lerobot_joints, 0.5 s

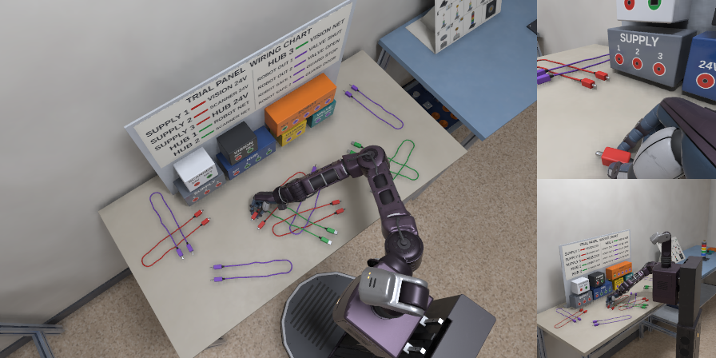R joints 71 49 -103 100 -141 17 -87, 518 -64 12, -5 65 -76, 100 9 0, 3, tips 13 27 105, 13 50 106, 5 37 58, -8 33 51, -18 33 46. Torso joints 661. Base. Camera 216 213 1322, 25 -29 -92, -78 -63 -1
{"j1.pos": 70.8, "j2.pos": 49.0, "j3.pos": -102.5, "j4.pos": 100.5, "j5.pos": -141.5, "j6.pos": 16.5, "j7.pos": -86.6, "grip.pos": 4, "thumb_x.pos": 12.5, "thumb_y.pos": 27.4, "thumb_z.pos": 104.6, "index_x.pos": 13.2, "index_y.pos": 50.2, "index_z.pos": 105.6, "middle_x.pos": 5.0, "middle_y.pos": 36.6, "middle_z.pos": 57.6, "ring_x.pos": -8.3, "ring_y.pos": 33.4, "ring_z.pos": 51.4, "little_x.pos": -17.7, "little_y.pos": 32.9, "little_z.pos": 46.4, "t1.pos": 661.0, "forward.pos": 0.0, "left.pos": 0.0, "turn_left.pos": 0.0}

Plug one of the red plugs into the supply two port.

{"j1.pos": 70.8, "j2.pos": 49.0, "j3.pos": -102.6, "j4.pos": 100.3, "j5.pos": -141.4, "j6.pos": 16.4, "j7.pos": -86.7, "grip.pos": 0, "thumb_x.pos": 12.7, "thumb_y.pos": 32.9, "thumb_z.pos": 103.4, "index_x.pos": 13.9, "index_y.pos": 44.7, "index_z.pos": 104.0, "middle_x.pos": 4.9, "middle_y.pos": 36.4, "middle_z.pos": 57.1, "ring_x.pos": -8.3, "ring_y.pos": 34.4, "ring_z.pos": 49.9, "little_x.pos": -17.7, "little_y.pos": 33.9, "little_z.pos": 45.4, "t1.pos": 661.0, "forward.pos": -0.1, "left.pos": -0.1, "turn_left.pos": 0.0}
